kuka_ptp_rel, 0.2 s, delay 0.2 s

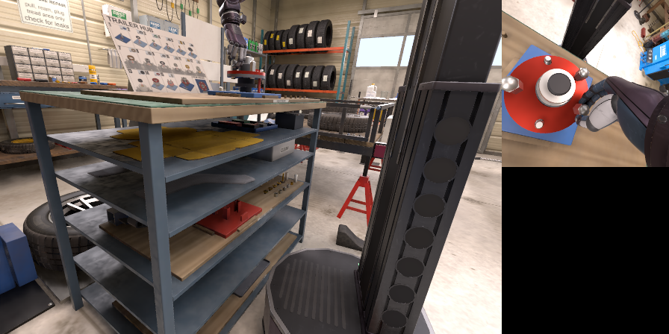R joints 78 27 -117 78 102 -58 -103, 467 -115 980, 33 -19 -93, -80 47 -38, 17, tips 12 25 103, 19 55 105, 5 54 104, -8 34 53, -18 33 49. Torso joints 892. Base. Camera 131 707 891, 28 -91 -30, -95 -31 5

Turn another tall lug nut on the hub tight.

PTP_REL {A1 1.34, A2 1.47, A3 -2.33, A4 2.99, A5 -5.40, A6 7.17, A7 28.53}
GRIP(0.9)
SET_thumb({thumb_x 0.2, thumb_y 3.9, thumb_z -1.9})
SET_index({index_x -0.9, index_y -1.4, index_z -1.0})
SET_middle({middle_x -0.2, middle_y -1.5, middle_z -1.2})
SET_ring({ring_x 0.0, ring_y 0.2, ring_z -1.5})
SET_little({little_x -0.4, little_y 0.0, little_z -1.1})
